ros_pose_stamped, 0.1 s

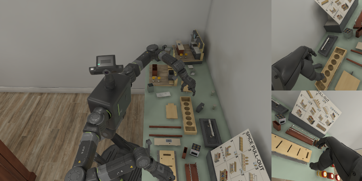R 441 -328 1070, 0 0 -100, 99 17 0, 63, tips 15 8 125, 24 85 125, 6 86 125, -10 40 66, -21 39 59. L 438 331 1071, 0 0 -100, -99 17 0, 48, tips 15 -3 124, 15 -90 125, 6 -44 74, -10 -40 66, -21 -39 59. Base. Camera 516 -777 2124, -29 66 -69, 93 38 -3
right_pose: {position: {x: 0.4411, y: -0.3279, z: 1.0704}, orientation: {x: -0.644, y: -0.765, z: 0.000, w: 0.001}}
right_gripper: {position: 0.0629}
right_thumb: {thumb_x: 0.0148, thumb_y: 0.0077, thumb_z: 0.1245}
right_index: {index_x: 0.0239, index_y: 0.0853, index_z: 0.1251}
right_middle: {middle_x: 0.0062, middle_y: 0.0857, middle_z: 0.1252}
right_ring: {ring_x: -0.0097, ring_y: 0.0399, ring_z: 0.0659}
right_little: {little_x: -0.0213, little_y: 0.0385, little_z: 0.0590}
left_pose: {position: {x: 0.4377, y: 0.3313, z: 1.0713}, orientation: {x: 0.644, y: -0.765, z: 0.000, w: 0.000}}
left_gripper: {position: 0.0483}
left_thumb: {thumb_x: 0.0148, thumb_y: -0.0035, thumb_z: 0.1244}
left_index: {index_x: 0.0148, index_y: -0.0899, index_z: 0.1254}
left_middle: {middle_x: 0.0063, middle_y: -0.0436, middle_z: 0.0741}
left_ring: {ring_x: -0.0098, ring_y: -0.0401, ring_z: 0.0663}
left_little: {little_x: -0.0215, little_y: -0.0389, little_z: 0.0594}
base: {forward: 0.0000, left: 0.0000, turn_left: 0.000}

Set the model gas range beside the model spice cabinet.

right_pose: {position: {x: 0.4408, y: -0.3264, z: 1.0711}, orientation: {x: -0.644, y: -0.765, z: 0.001, w: 0.000}}
right_gripper: {position: 0.0627}
right_thumb: {thumb_x: 0.0148, thumb_y: 0.0071, thumb_z: 0.1242}
right_index: {index_x: 0.0239, index_y: 0.0855, index_z: 0.1251}
right_middle: {middle_x: 0.0061, middle_y: 0.0855, middle_z: 0.1251}
right_ring: {ring_x: -0.0097, ring_y: 0.0399, ring_z: 0.0656}
right_little: {little_x: -0.0211, little_y: 0.0385, little_z: 0.0590}
left_pose: {position: {x: 0.4431, y: 0.3211, z: 1.0706}, orientation: {x: 0.647, y: -0.762, z: -0.004, w: -0.007}}
left_thumb: {thumb_x: 0.0152, thumb_y: -0.0032, thumb_z: 0.1244}
left_index: {index_x: 0.0149, index_y: -0.0901, index_z: 0.1254}
left_middle: {middle_x: 0.0063, middle_y: -0.0433, middle_z: 0.0735}
left_little: {little_x: -0.0213, little_y: -0.0389, little_z: 0.0595}
base: {forward: 0.0000, left: 0.0002, turn_left: 0.000}
